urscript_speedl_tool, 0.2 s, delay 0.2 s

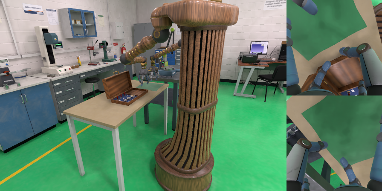R 115 566 2137, 0 100 0, -97 0 24, 60, tips 0 -40 179, 146 0 157, 0 40 179, -146 0 158. L -4 549 1892, 1 100 -1, 97 -1 -25, 43, tips 0 34 176, 141 0 162, 0 -29 175, -140 0 163. Base. Camera 641, -1 35 94, 100 4 0

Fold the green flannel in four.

speedl(in_tool([0.000, 0.000, 0.000, 0.00, 0.00, 0.00]), a=5) # right
rq_move(177) # right
set_thumb([0.000, 0.000, 0.000]) # right
set_index([0.000, 0.000, 0.000]) # right
set_middle([0.000, 0.000, 0.000]) # right
set_ring([0.000, 0.000, 0.000]) # right
speedl(in_tool([0.044, 0.007, 0.023, 0.00, 0.00, 0.00]), a=5) # left
rq_move(177) # left
set_thumb([0.000, 0.000, 0.000]) # left
set_index([0.000, 0.000, 0.000]) # left
set_middle([0.000, 0.000, 0.000]) # left
set_ring([0.000, 0.000, 0.000]) # left
set_base([0.000, 0.000, 0.00])
